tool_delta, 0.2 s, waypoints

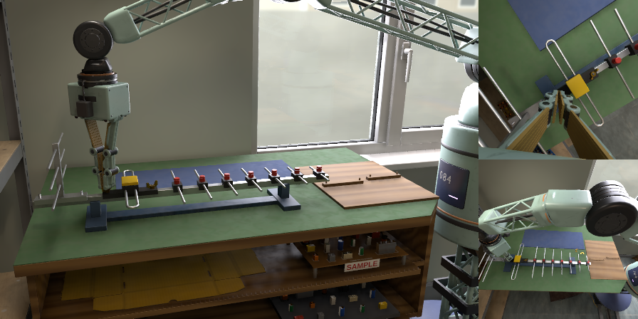R -330 386 1088, 0 100 0, 90 0 -43, 3. Base. Camera 1293, 0 29 96, 100 0 0

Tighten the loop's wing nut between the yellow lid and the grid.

R500501500500500542497 B500500500
